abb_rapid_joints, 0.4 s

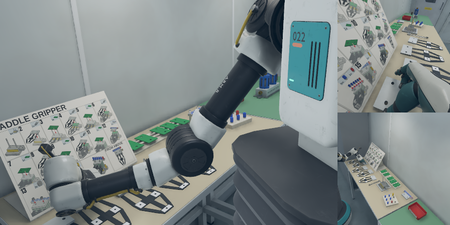R joints 30 5 50 -40 -95 152, 483 -428 886, 29 -40 -87, -80 -60 0, 70, tips 15 -12 123, 15 102 125, 6 44 74, -10 41 66, -22 39 60. Torso joints 463. Base. Camera 365 387 1394, -19 -93 -33, -97 22 -7
MoveAbsJ [30.4,5.1,50.0,-39.7,-95.3,152.0], vmax, fine, tool0;
g_MoveTo 70.0;
Set_thumb [14.9,-12.4,122.8];
Set_index [15.1,101.6,125.0];
Set_middle [6.0,43.6,74.5];
Set_ring [-9.6,40.6,65.7];
Set_little [-21.5,38.8,59.8];
Set_torso [462.9];
Set_base [0.0,0.0,0.0];

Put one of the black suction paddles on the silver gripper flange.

MoveAbsJ [30.7,5.0,47.6,-39.7,-93.7,153.4], vmax, fine, tool0;
g_MoveTo 70.7;
Set_thumb [14.9,-12.6,122.8];
Set_index [15.1,105.7,123.3];
Set_middle [6.1,43.6,74.6];
Set_ring [-9.7,40.0,65.5];
Set_little [-21.4,38.9,59.8];
Set_base [0.0,-0.1,0.0];
